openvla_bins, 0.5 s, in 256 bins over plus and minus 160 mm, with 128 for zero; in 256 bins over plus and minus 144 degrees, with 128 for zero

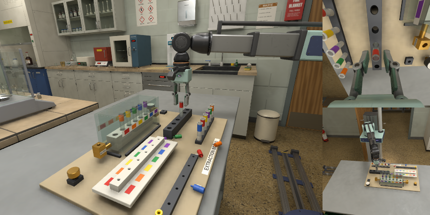R 82 -24 719, 3 95 32, -90 -11 43, 32. Base. Camera 1193, -3 -95 -32

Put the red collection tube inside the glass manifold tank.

128 129 128 128 128 128 31 128 128 128
